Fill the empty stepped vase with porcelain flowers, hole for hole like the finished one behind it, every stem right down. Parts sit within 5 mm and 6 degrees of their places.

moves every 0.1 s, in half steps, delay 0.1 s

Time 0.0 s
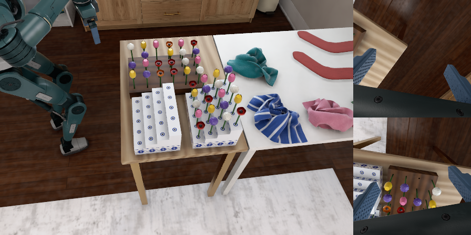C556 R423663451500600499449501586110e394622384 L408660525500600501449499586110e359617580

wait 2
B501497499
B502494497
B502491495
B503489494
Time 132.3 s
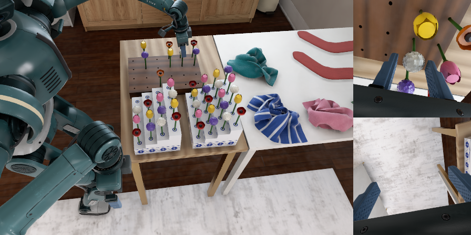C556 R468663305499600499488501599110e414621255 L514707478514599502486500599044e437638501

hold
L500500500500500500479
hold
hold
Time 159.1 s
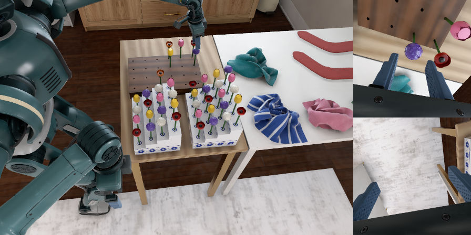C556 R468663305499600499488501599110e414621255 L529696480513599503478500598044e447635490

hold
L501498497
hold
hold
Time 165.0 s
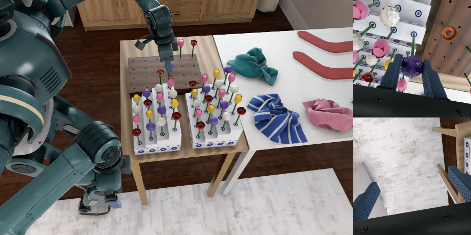C556 R468663305499600499488501599110e414621255 L499678424513599502487500599032e449622486

L500510500
L500512500
L500512500e500498500
L501512502
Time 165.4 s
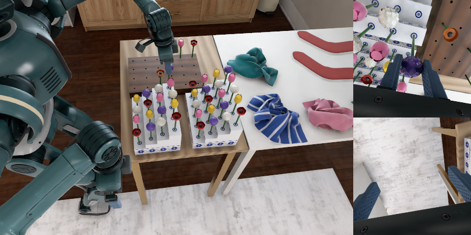C556 R468663305499600499488501599110e414621255 L499680424513599502487500599032e449623486

L500510500
L500512500
L500512500
L500510500
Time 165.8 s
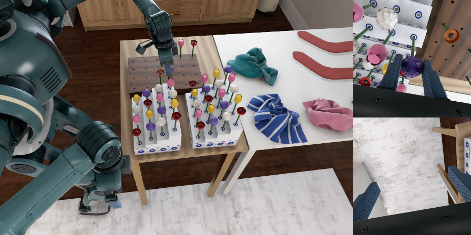C556 R468663305499600499488501599110e414621255 L499683425514599502487500599032e449623486

L500510500
L503512501
L503512501
L503510501
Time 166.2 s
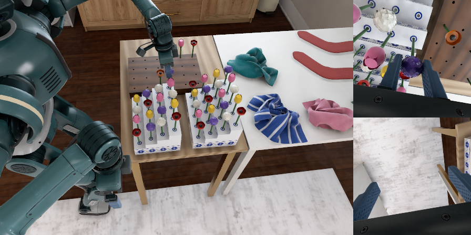C556 R468663305499600499488500599110e414621255 L499685425513599502487500599032e450625486

L500510500500500500510
L500508500500500500506
L500500500
hold
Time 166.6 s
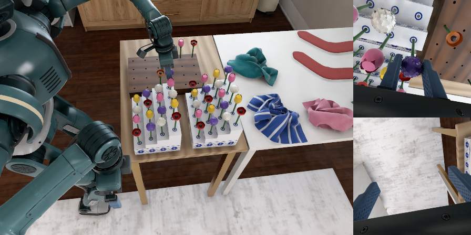C556 R468663305499600499488501599110e414621255 L499687425513599502487500599032e450626486

hold
hold
hold
hold
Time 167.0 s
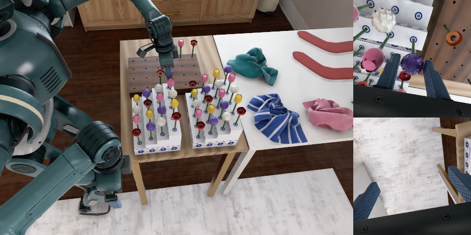C556 R468663305499600499488501599110e414621255 L499686425513599502487500599038e450625486

hold
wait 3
L500472500
L499446503500500500503
L498438510
